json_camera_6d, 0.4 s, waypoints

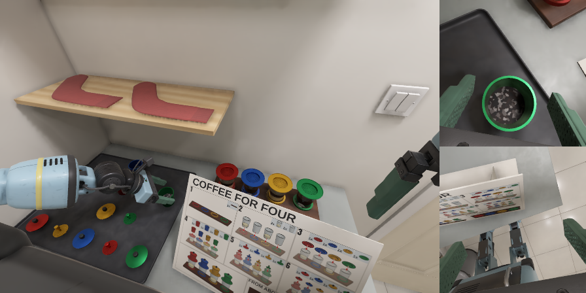R 254 92 209, 0 76 64, 92 25 -30, 110. L -196 165 658, 55 38 74, 50 56 -66, 83. Base. Head 15 40. Camera 618, 0 -77 -64
{"right": {"position": [0.254, 0.092, 0.209], "rotation": [0.393, -0.593, 0.703, 0.920, 0.252, -0.302], "gripper": 0.110}, "left": {"position": [-0.196, 0.165, 0.658], "rotation": [0.670, -0.733, -0.117, 0.501, 0.562, -0.657], "gripper": 0.083}, "base": [0.000, 0.000, 0.000], "head": [0.262, 0.698]}

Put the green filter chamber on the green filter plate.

{"right": {"position": [0.254, 0.092, 0.209], "rotation": [0.393, -0.593, 0.703, 0.920, 0.252, -0.302], "gripper": 0.110}, "left": {"position": [-0.197, 0.178, 0.668], "rotation": [0.669, -0.734, -0.118, 0.502, 0.563, -0.656], "gripper": 0.083}, "base": [0.000, 0.000, 0.001], "head": [0.259, 0.698]}
